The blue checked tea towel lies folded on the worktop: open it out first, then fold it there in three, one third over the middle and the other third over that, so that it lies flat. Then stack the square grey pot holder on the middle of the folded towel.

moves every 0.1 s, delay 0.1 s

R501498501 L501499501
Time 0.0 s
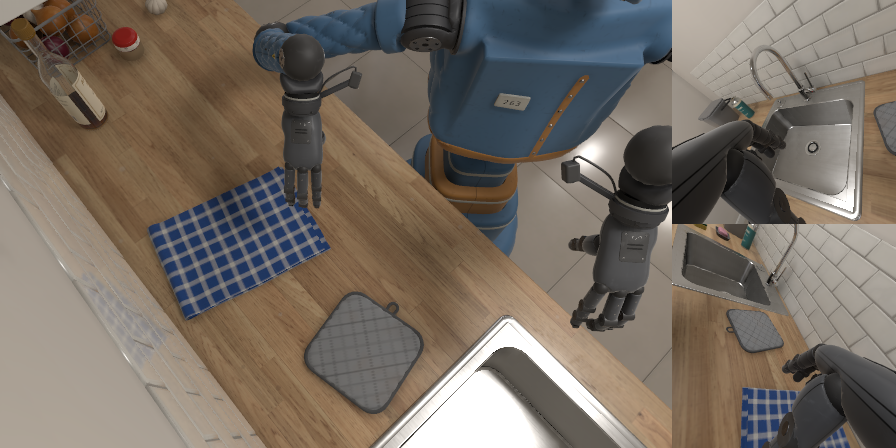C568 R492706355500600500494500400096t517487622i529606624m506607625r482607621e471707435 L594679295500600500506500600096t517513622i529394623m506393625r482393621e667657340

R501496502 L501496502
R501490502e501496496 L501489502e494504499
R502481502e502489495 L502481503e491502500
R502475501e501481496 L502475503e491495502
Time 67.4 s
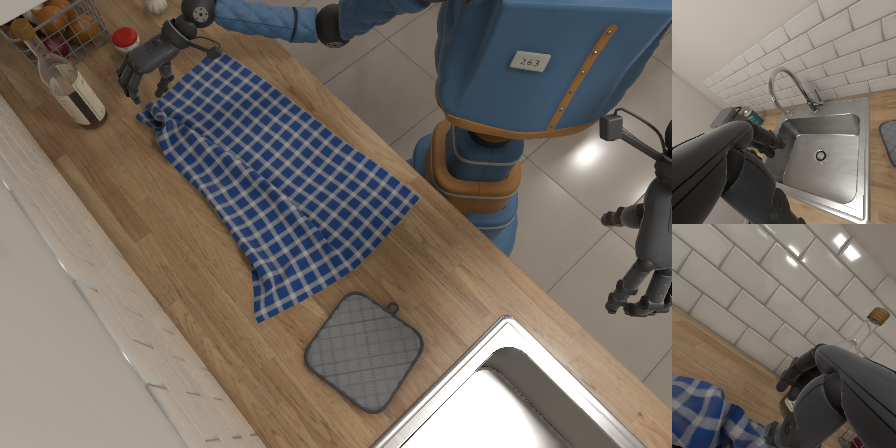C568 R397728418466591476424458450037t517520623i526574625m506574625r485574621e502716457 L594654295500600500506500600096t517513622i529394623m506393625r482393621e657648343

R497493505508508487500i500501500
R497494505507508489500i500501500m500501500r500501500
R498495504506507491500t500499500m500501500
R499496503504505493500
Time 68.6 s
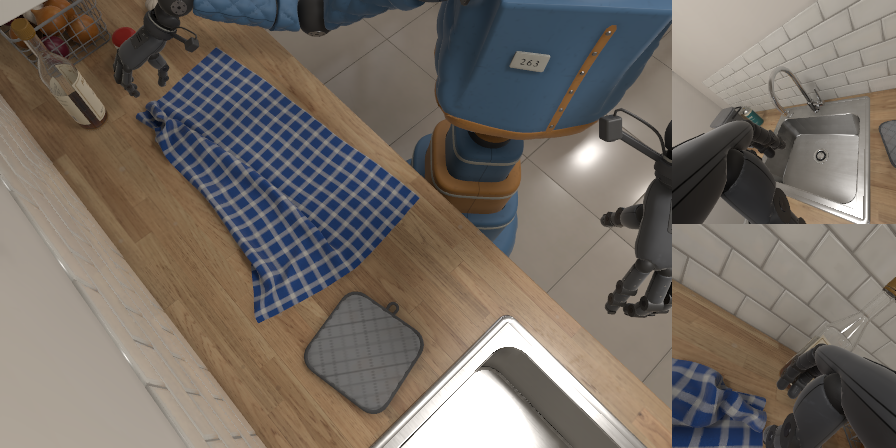C568 R398727424489599495412487455044t517516623i526577625m506577625r485578621e493708457 L594654294500600500506500600096t517513622i529394623m506393625r482393621e657648343

R536513531502486497500t500496500i500503500m500504500r500503500
R538514532502485496500i500503500m500503500r500503500
R539514532503485496500t500497500i500503500m500503500r500503500
R538514532503485496500t500496500i500504500m500503500r500504500
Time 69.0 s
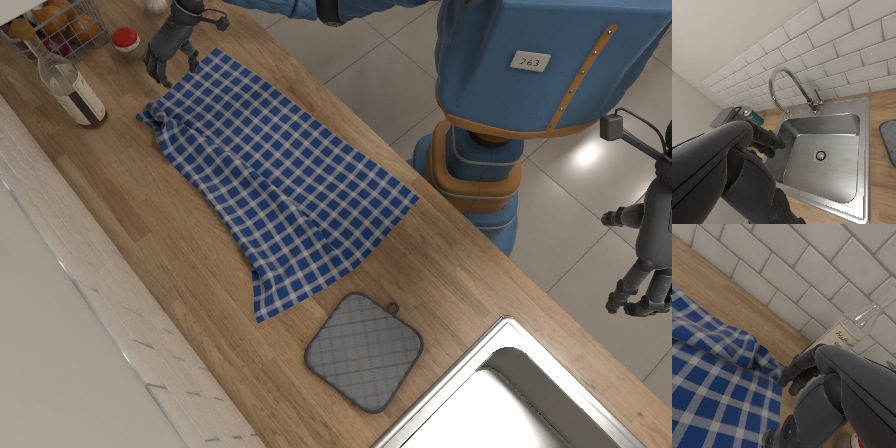C568 R413733436494600496422493437053t516512623i527581625m506581625r484582621e502711467 L594653295500600500506500600096t517513622i529394623m506393625r482393621e657648343

R533515528502487497500m500503500
R521520518501491498500
R511522509500495498500
R505519503
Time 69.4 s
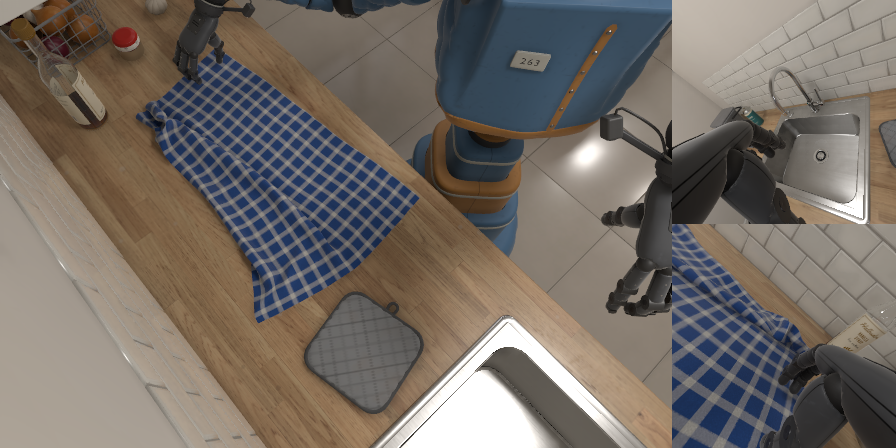C568 R425741446498600499434498425059t516509623i527584625m506584625r484585621e512712475 L594653295500600500506500600096t517513622i529394623m506393625r482393621e657648343

R505513503500501500500
R511507506500502500500
R518502509500503500500e517508501
R523502512500505500500
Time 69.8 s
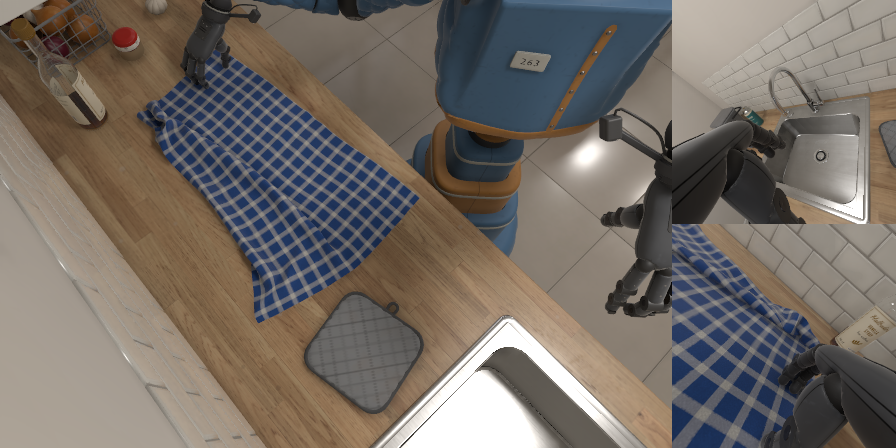C568 R428746448499600499433498426058t516510623i527585625m506585625r484585621e515714475 L594654294500600500506500600096t517513622i529394623m506393625r482393621e657648343

R525502513500505500500t501498500
R526502513500505500500
R526502513500505500500t502497501
R526502514499505500500
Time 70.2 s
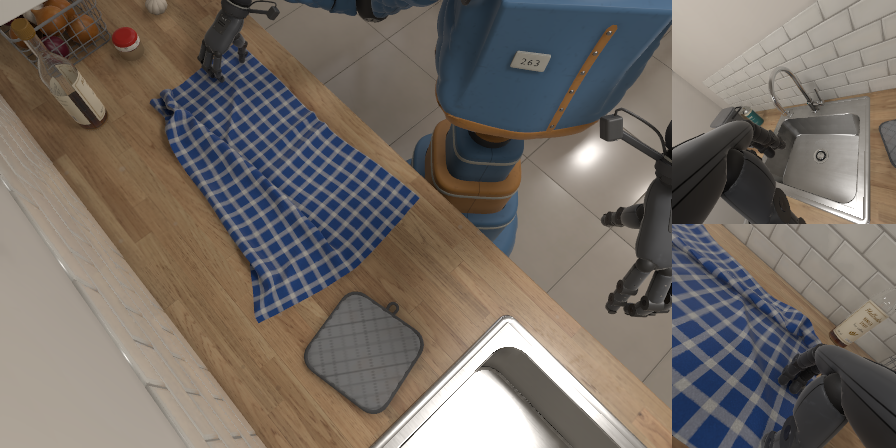C568 R438746453498600500428498431058t516510623i527585625m506585625r484585621e526717476 L594654294500600500506500600096t517513622i529394623m506393625r482393621e657648343

R525500513499505499500
R522497511499504499500t501497500
R515487507499503500500t501497500
R505469502t500499500e497495505
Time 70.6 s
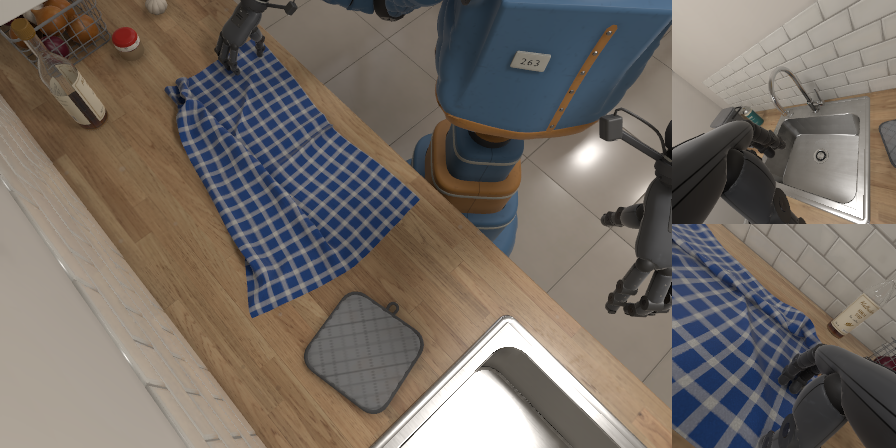C568 R448745457499600499424499435060t518508624i527585625m506585625r484585621e536719478 L594654295500600500506500600096t517513622i529394623m506393625r482393621e657648343

R492461494500502501500t499503500i500497500m500497500r500497500
R476468483500504501500
R465479475499506501500i500495500m500495500r500495500
R460485470499507501500t500503500i500496500m500496500r500496500
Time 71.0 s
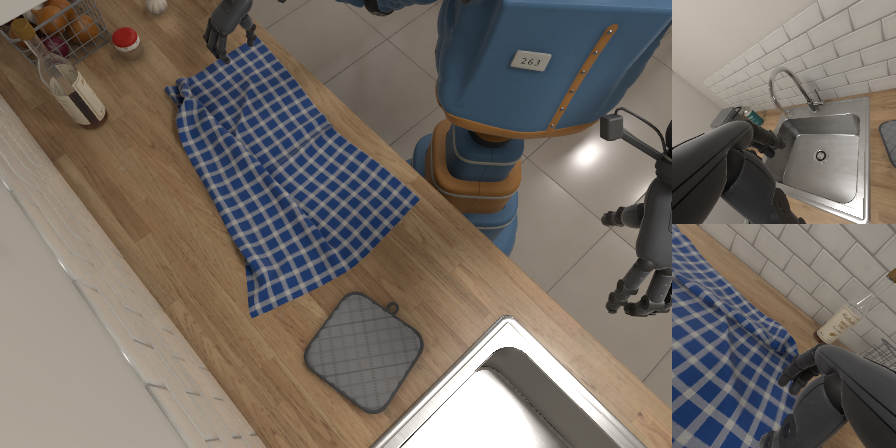C568 R441732452498600499421498439056t517509624i527582625m506582625r484582621e530716480 L594653295500600500506500600096t517513622i529394623m506393625r482393621e657648343

R460489470499507502500t500507500i500495500m500495500r500495500
R459492471499506502500t500499500i500499500m500499500r500495500
R459494471499506502500t500508499i500495499m500497499
R458496471499506502500t500500499i500499500m500499500r500499500
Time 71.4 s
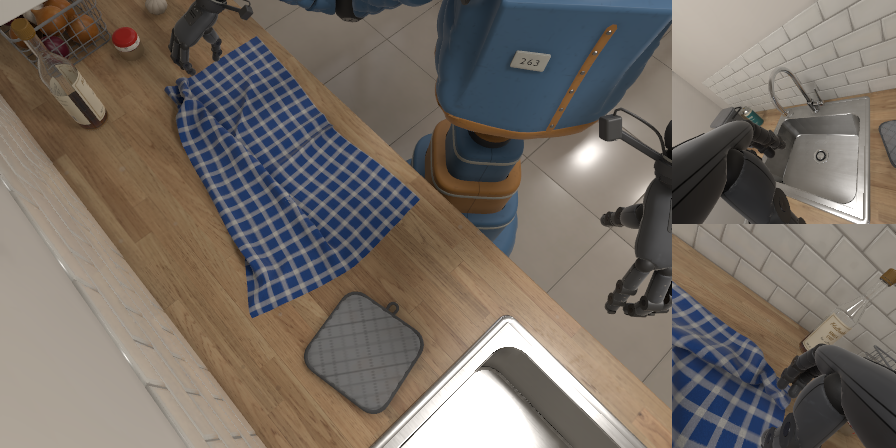C568 R423728439496600498415496447049t517513624i526578625m506578625r485576621e513714473 L594654294500600500506500600096t517513622i529394623m506393625r482393621e657648343

R459500472499505502500t500505499i500498500m500498500
R460502473499504503500t500511499i500494500m500497500
R465502477499504503500t500501500i500500501m500499500
R475501483499503502500t500499500i500501500r500499500
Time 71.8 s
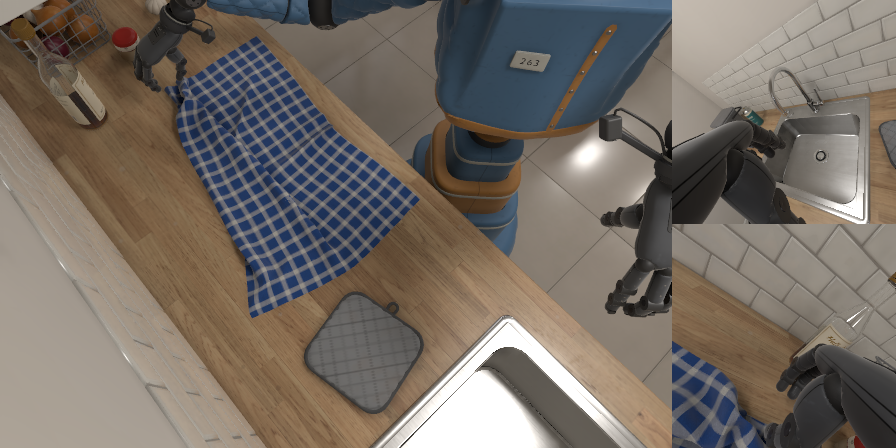C568 R404728426494600497412493454036t517522623i526573624m506575624r485576621e498710463 L594654294500600500506500600096t517513622i529394623m506393625r482393621e657648343

R485500490t500497501
hold
R500499500
hold
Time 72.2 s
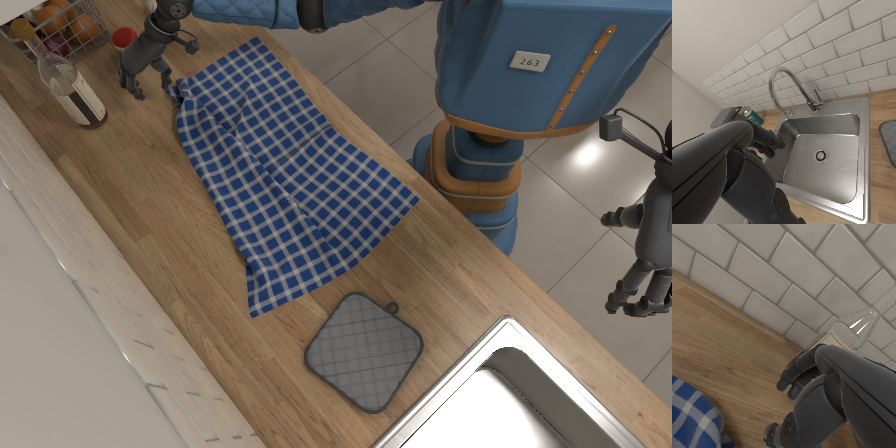C568 R398729422493600496411492455040t517519624i526575624m506575624r485575621e492707458 L594654295500600500506500600096t517513622i529394623m506393625r482393621e657648343

hold
R511500501500498501500t500499500i500501500r500501500
R523502501499496501500t500498500i500502500m500502500r500502500
R535504502498493502500
R541506502498491503500t500498500i500502500m500502500r500502500
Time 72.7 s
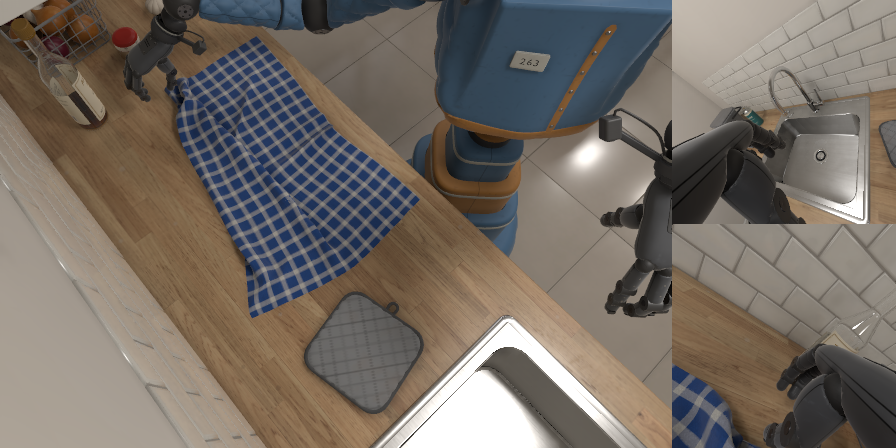C568 R403730422492600496412491453041t517518624i526576624m506576624r485576621e496710460 L594654294500600500506500600096t517513622i529394623m506393625r482393621e657648343

R540508502499491502500t500498500r500502500
R534509501499492501500m500501500
R522514501
R510519501e513510496
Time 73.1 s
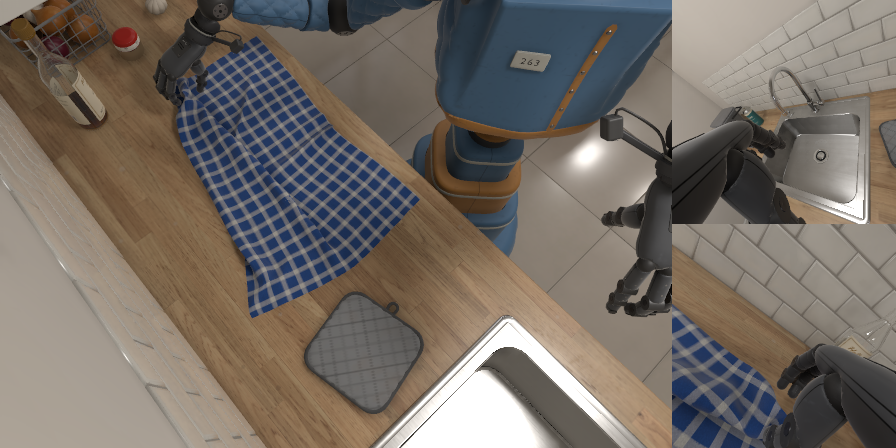C568 R419733422489599493419486442045t517516624i526578624m506578625r485578621e510717466 L594654295500600500506500600096t517513622i529394623m506393625r482393621e657648343

R503518501
R501514501
R501511501
R501509501
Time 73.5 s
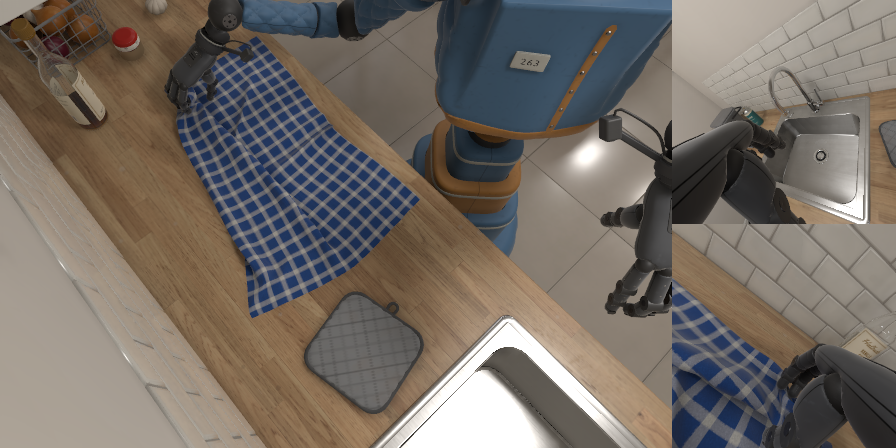C568 R421741422489599492420487442046t517516624i526578624m506578625r485578621e514720464 L594654294500600500506500600096t517513622i529394623m506393625r482393621e657648343

R501505501
hold
hold
Rt500503500i500498500m500497500r500497500
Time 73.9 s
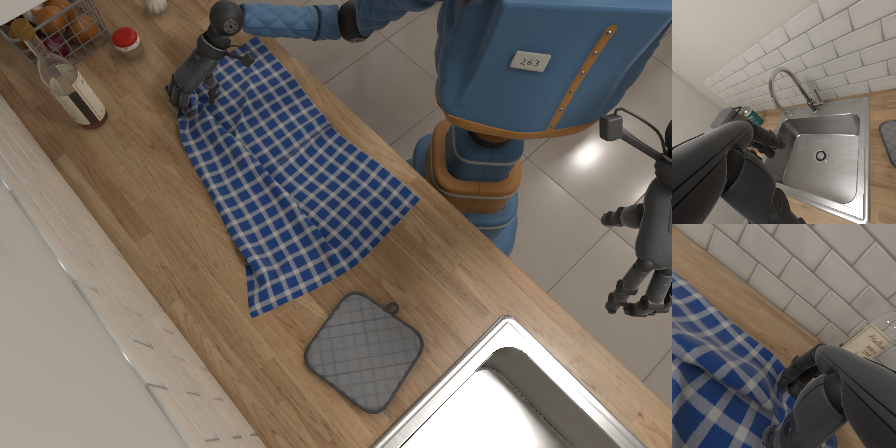C568 R421744423489599492420487442045t517516624i526578624m506578624r485578621e515721464 L594654294500600500506500600096t517513622i529394623m506393625r482393621e657648343

Rt500507499m500499500r501494500
Rt501516497i499493499m500496499
Rt502523495i499488498m500494499r500496500
Rt500498501i500499501m500498501r500499500
Rt499494502i500502501m500500501r500497500
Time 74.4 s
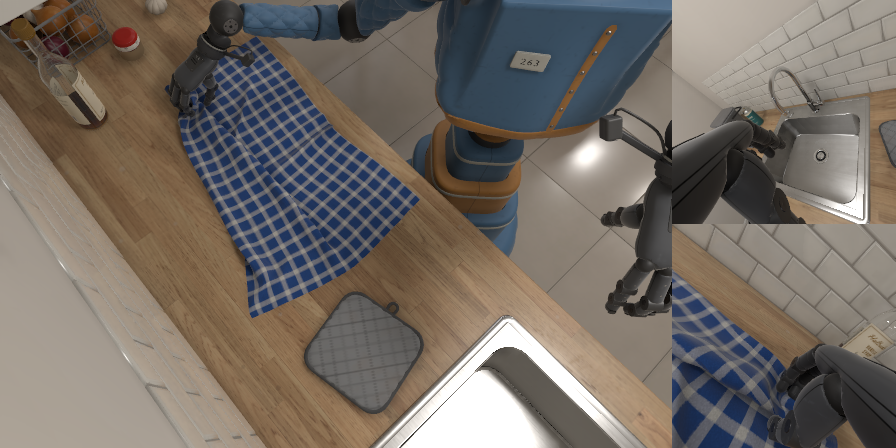C568 R421744423489599492420487442024t518531621i526570623m506573624r485572621e515721464 L594654294500600500506500600096t517513622i529394623m506393625r482393621e657648343

Rt500499501i500498500m500498500r500495500
Rt501513497i499491499m500495499
Rt502521493i499488497m500493498r500497500
Rt499496502i500500501m500497501
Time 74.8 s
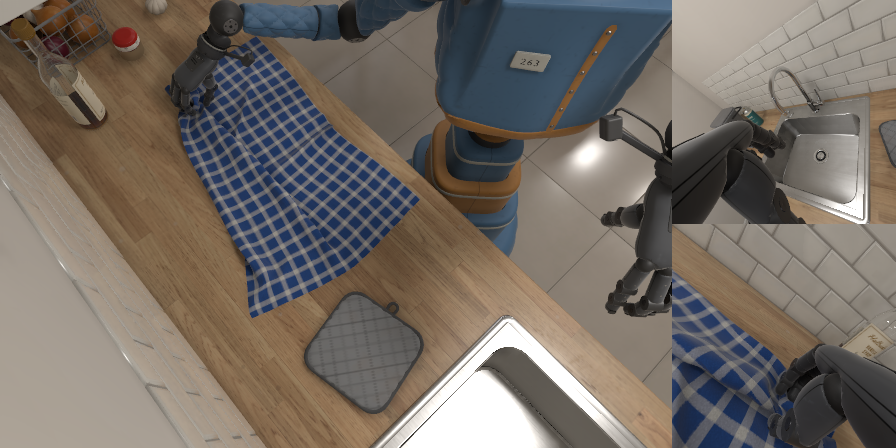C568 R421744423489599492420487442020t518532622i525567624m506571624r486568621e515721464 L594654295500600500506500600096t517513622i529394623m506393625r482393621e657648343

Rt499497501i500500501m500499500r500496500
Rt500507498i500494499m500496499r500496500
Rt502521492i499487496m500493498r500496500
Rt502519493i499488496m500493498r500497500
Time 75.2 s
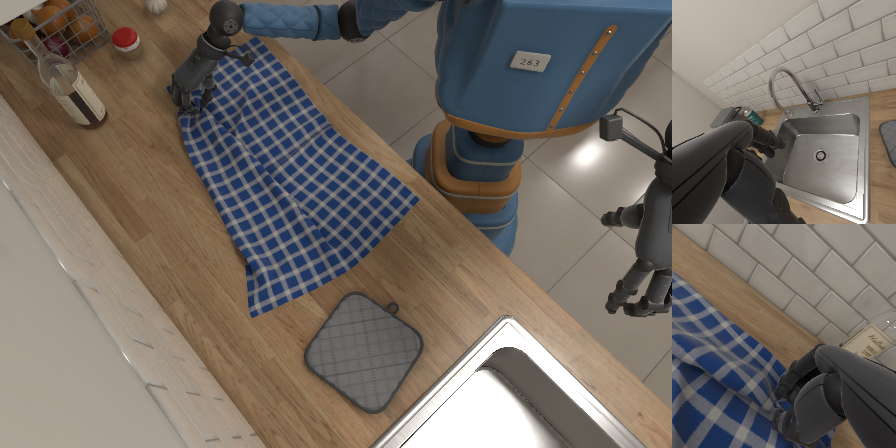C568 R421744423489599492420487442010t517538621i525562624m506567624r486564621e515721464 L594654295500600500506500600096t517513622i529394623m506393625r482393621e657648343

Rt503517493i499489496m500494498r500497500
Rt504522489i499484494m500493498r500497500
Rt504523487i499482493m500492497r500497500
Rt504525485i498480492m500491497r500497500
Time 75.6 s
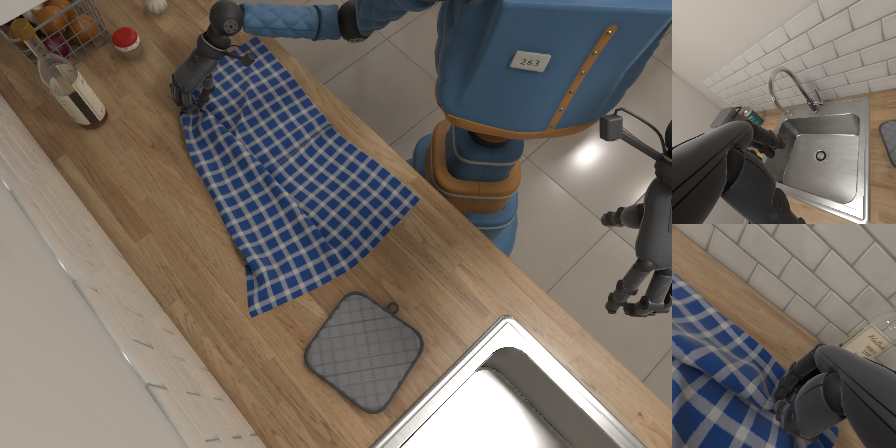C568 R421744423489599492420487442000t517546619i525560623m506562623r486561621e515721464 L594654294500600500506500600096t517513622i529394623m506393625r482393621e657648343

Rt505526485i498479491m500491497r500497500
Rm500490497
Rt505527484m500490496r500498500
Ri498478490m500489496r500498499
hold
Rt506527484
Rr500499500
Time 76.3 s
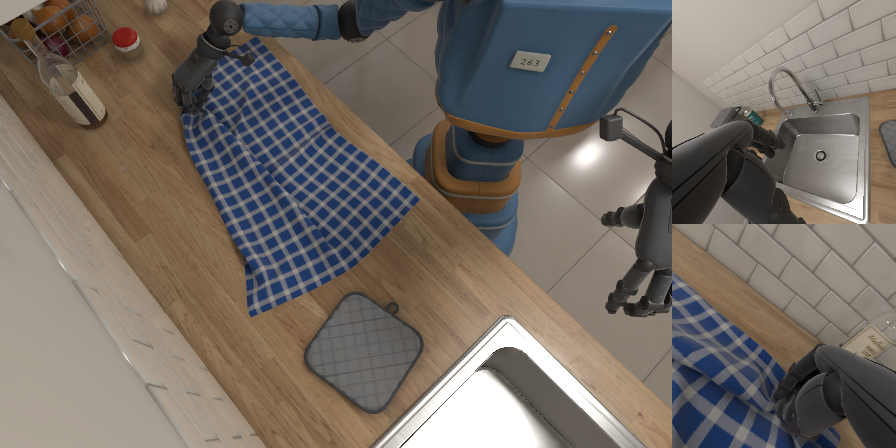C568 R421744423489599492420486442000t516546619i525559624m506561624r487556621e515720464 L594654295500600500506500600096t517513622i529394623m506393625r482393621e657648343

hold
Ri498478490
R501496501r500499500
R501488501t506528484
R501480500m500489495r500499500
R501475499499499501500i498477490m500489495r500499500
R502472496499499502500t506528483m500488495r500499500
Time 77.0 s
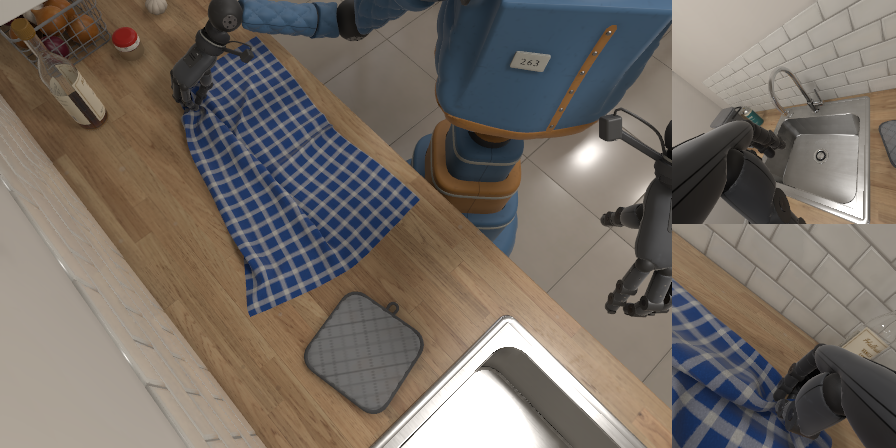C568 R421740422489599492420487442000t516547620i525559624m506560624r487555621e513720465 L594654295500600500506500600096t517513622i529394623m506393625r482393621e657648343

R503468494499499502500r500499500
R503465492498499503500t506529483i498477489r500499500
R503464491497499503500m500488495r500499500
R503465491497499503500i498476489r500499500
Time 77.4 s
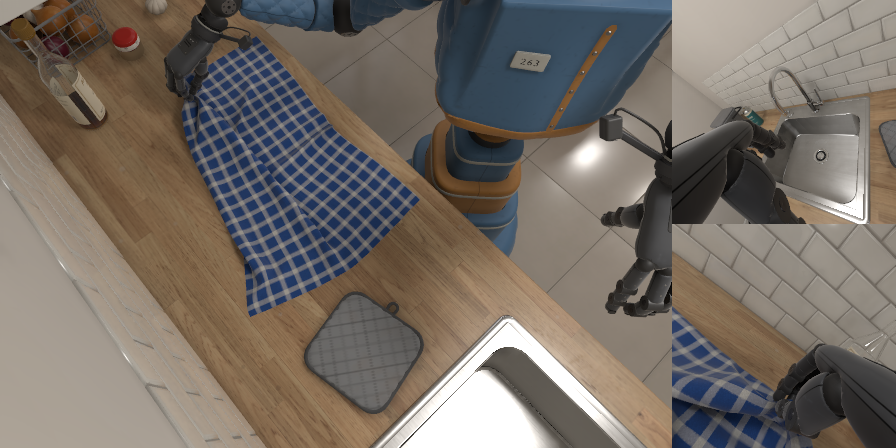C568 R422727420486598490421483441000t516547620i525558624m506560624r487554621e510717466 L594654295500600500506500600096t517513622i529394623m506393625r482393621e657648343

R503466491498499503500t506529482
R503469492498499502500m500487494
R503475494498499502500r500499500
R502483497
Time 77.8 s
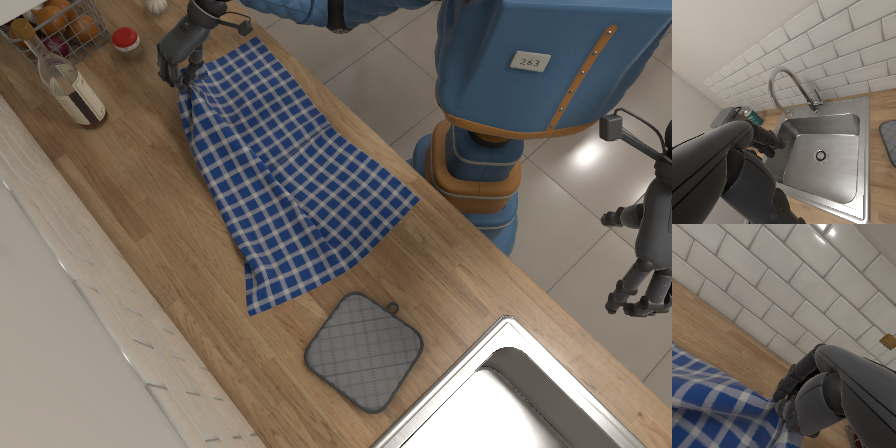C568 R422713415482597486423478440000t516547620i524558625m506560624r487553621e505714465 L594654294500600500506500600096t517513622i529394623m506393625r482393621e657648343

hold
R501497500t506530482
hold
hold
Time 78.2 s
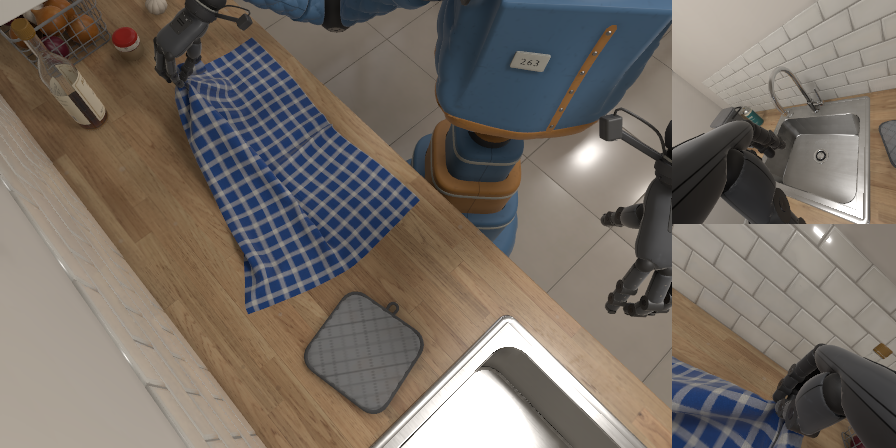C568 R423709414481597485424476440000t516547620i524558625m506560624r487553621e504713465 L594654295500600500506500600096t517513622i529394623m506393625r482393621e657648343

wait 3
R501498501499499501500
R498498499499494501500
R494498497498488501500
R492497495497484502500
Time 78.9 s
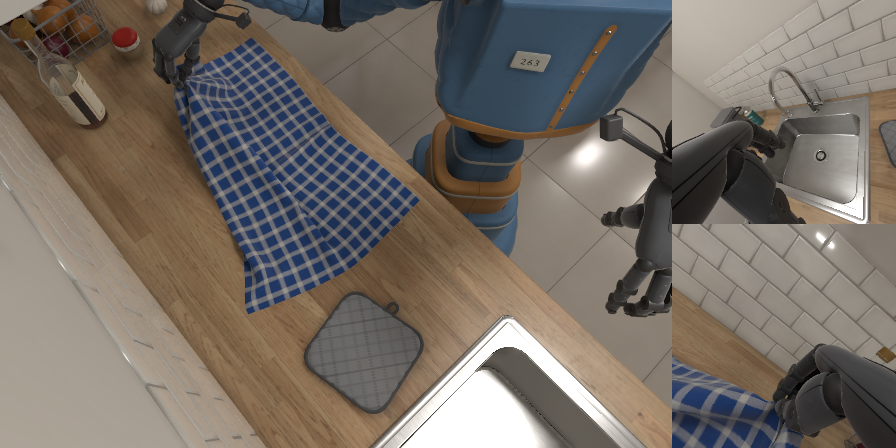C568 R422709413481597483428475436000t516547620i524558625m506560624r487553621e503713465 L594654294500600500506500600096t517513622i529394623m506393625r482393621e657648343

R491497495497482502500
R490497495497482502500
R490497495497482502500
R491497494497482502500
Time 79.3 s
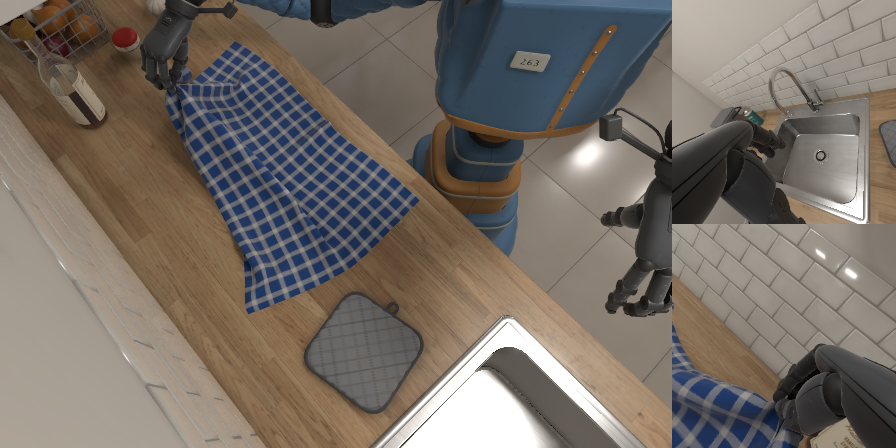C568 R417709410485595474448470420000t516547620i524558625m506560625r487553621e498709464 L594654295500600500506500600096t517513622i529394623m506393625r482393621e657648343

R491497494497482502500
R491497494497482502500
R491497495497483502500
R492497495497485502500
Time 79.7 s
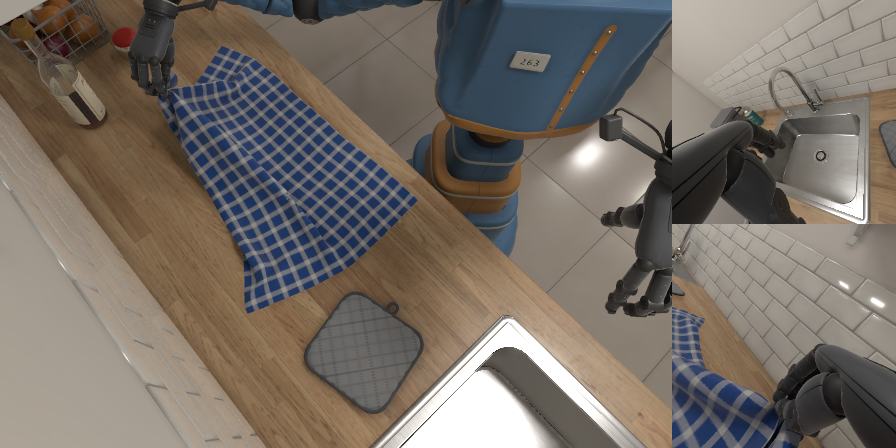C568 R413708407491594467472465410000t516547620i524558625m506560625r487553621e490703461 L594654294500600500506500600096t517513622i529394623m506393625r482393621e657648343

R494498496498488501500
R497498499499493501500
hold
hold
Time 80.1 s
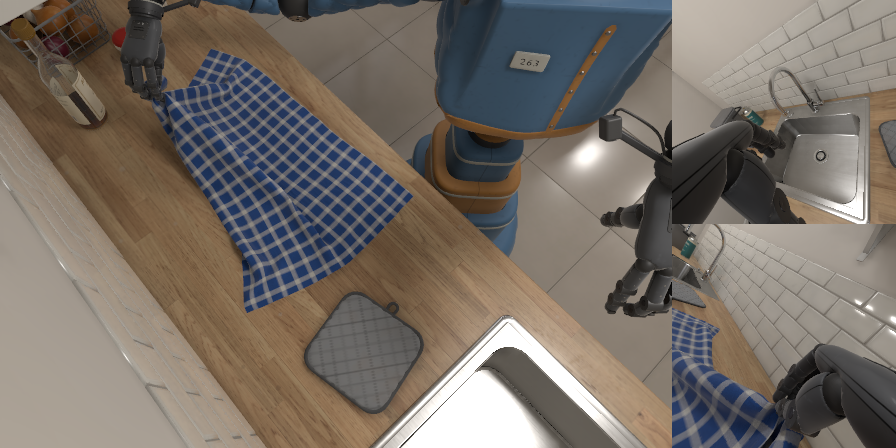C568 R410708405494593463486462408000t516547620i524557625m506560625r487553621e483697457 L594654294500600500506500600096t517513622i529394623m506393625r482393621e657648343

R502498501
hold
R501502501501500500500
R499510501503497499500
R498518501504494499500
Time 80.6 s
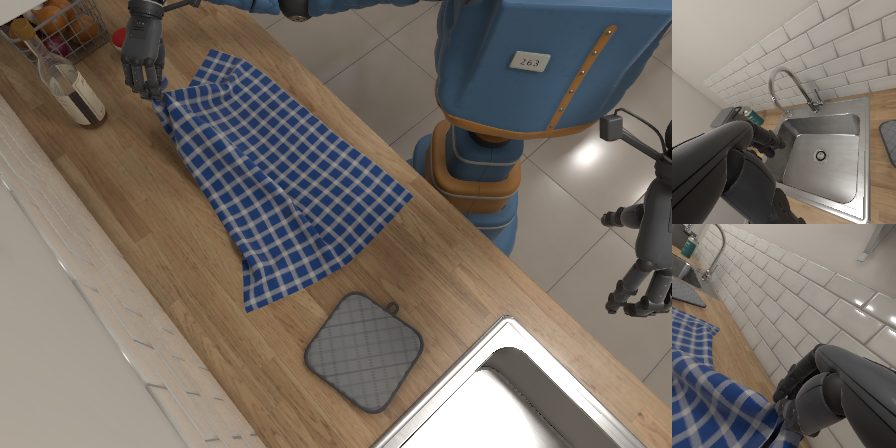C568 R410708405494593463486463408000t516547620i524557625m506560625r487553621e483697457 L594654294500600500506500600096t517513622i529394623m506393625r482393621e657648343

R498522500505493500500
R500523500506493500500
R503522499506494500500
R507521497506495500500
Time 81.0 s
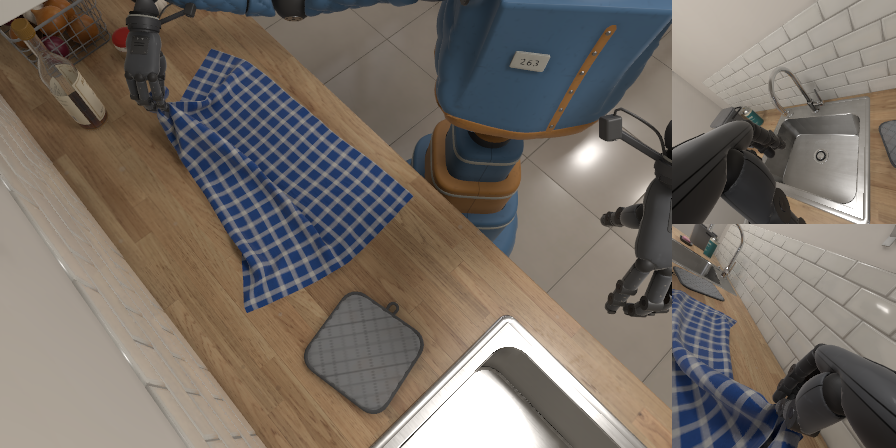C568 R409718405499595470495470405000t516547620i524557625m506560625r487553621e481694455 L594654294500600500506500600096t517513622i529394623m506393625r482393621e657648343

R511519495505497500500
R514517494505498500500
R516516493505499500500
R516516493505499500500
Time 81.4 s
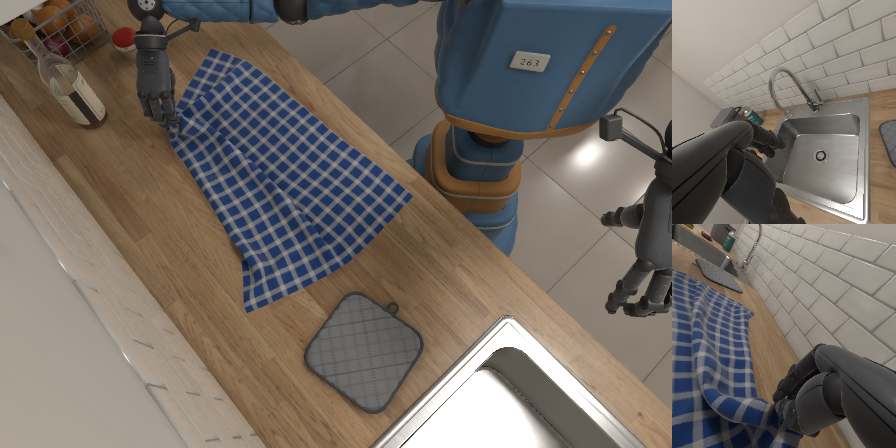C568 R413728403500598478500478402000t516547620i524557625m506560625r487553621e482697454 L594654294500600500506500600096t517513622i529394623m506393625r482393621e657648343

R516516494505499500500
R515515494505499500500
R514513495504499500500
R511510496503499500500
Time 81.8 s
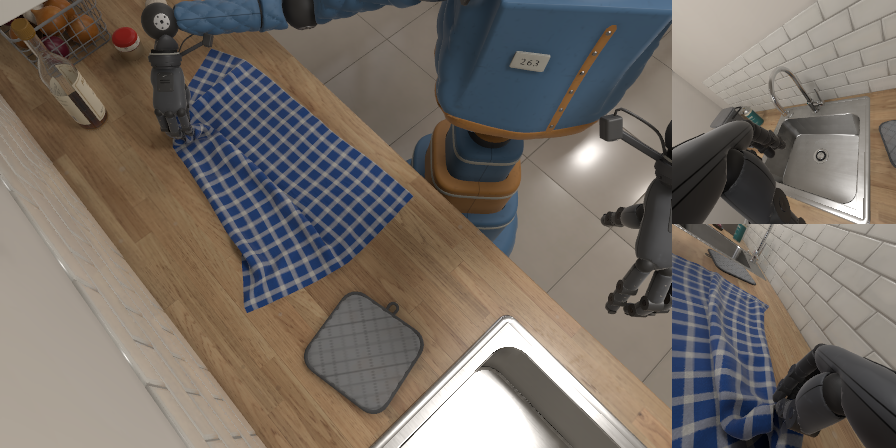C568 R420735400500599486502486401000t516547620i524557625m506560625r487553621e486702455 L594654294500600500506500600096t517513622i529394623m506393625r482393621e657648343

R507505498502500500500
hold
hold
Rm500486494
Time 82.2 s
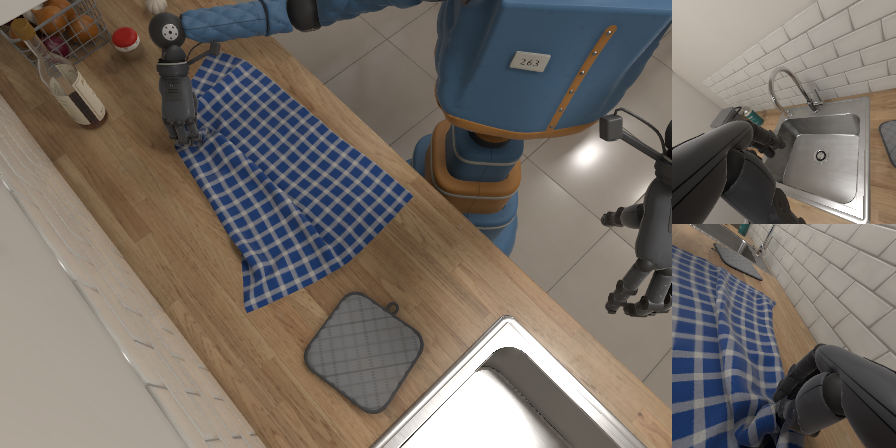C568 R422739399500599490502490401000t516547620i524557625m506560625r487553621e488703456 L594654294500600500506500600096t517513622i529394623m506393625r482393621e657648343

hold
Rt506528483m500487494
Rt504516491i499485493m500491496r500503500
Rt502496500i500498498m500498498r499508500
Rt501485503i500505500m500502500r499509500
Rt502483504i501506501r499507500
Rt501486503
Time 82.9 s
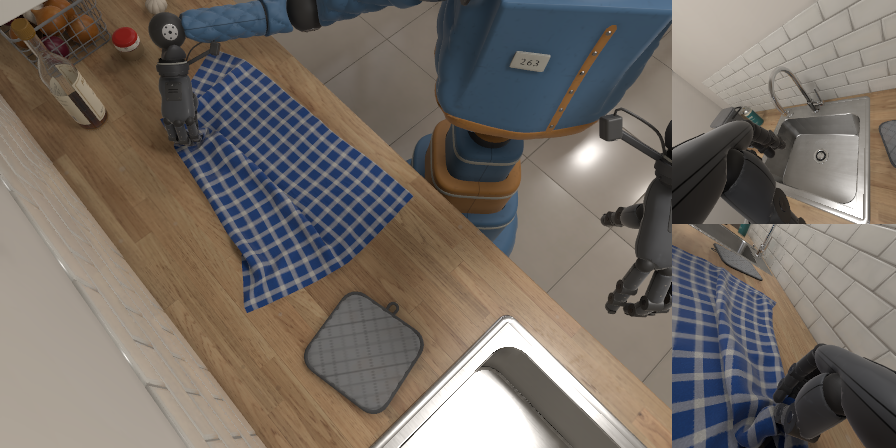C568 R422739399500599490502490401005t517538622i525559624m506561624r486561621e488703456 L594654294500600500506500600096t517513622i529394623m506393625r482393621e657648343

Rt500495501i500502500
hold
Rt500498500i500503500m500503500r500503500
Rt500494500i501508500m500508500r499507500
Rt500494500
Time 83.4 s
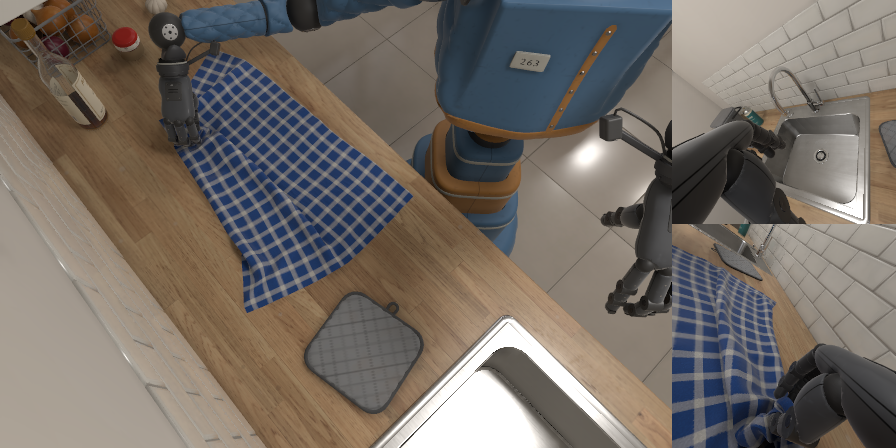C568 R422739399500599490502490401017t517530624i525563625m506563625r486563621e488703456 L594654294500600500506500600096t517513622i529394623m506393625r482393621e657648343

hold
Ri500501500r500502500
hold
R501495501t500498500i500501500m500501500r500502500
R501484501r500501500
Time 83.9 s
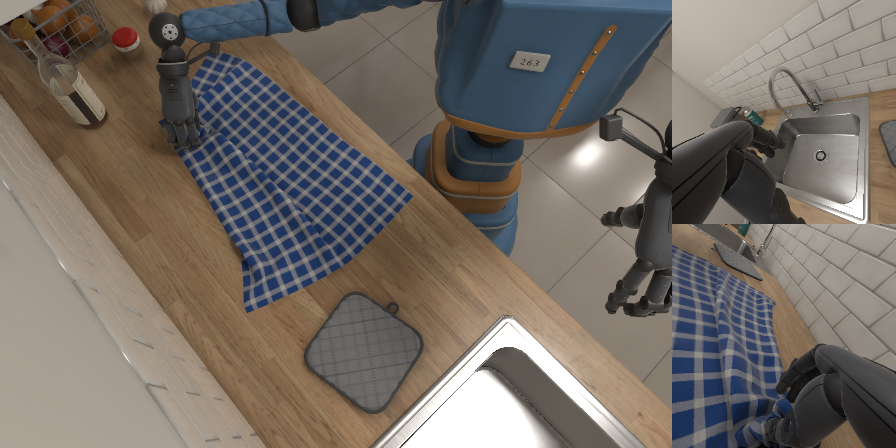C568 R422739399500599490502490401030t517524624i526570625m506570625r485570621e488703456 L594654294500600500506500600096t517513622i529394623m506393625r482393621e657648343

R499474502500499500500t500497500i500503500m500503500r500502500
R492468506499496500500i500502500m500502500r500502500
R484471511499494500500t500497500i500502500m500502500r500502500
R476485515499492502500t500498500
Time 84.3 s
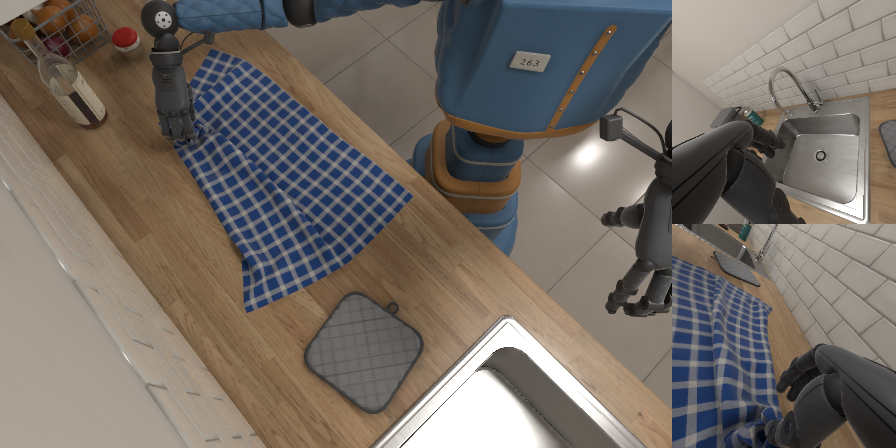C568 R421729400501599489505489401035t517521624i526572625m506573625r485572621e485699456 L594654294500600500506500600096t517513622i529394623m506393625r482393621e657648343

R472497518498491503500r500501500
R473500518499492505500i500501500m500501500r500501500
R478500515501496509500
R482501513502499512500t500499500i500501500m500501500r500501500
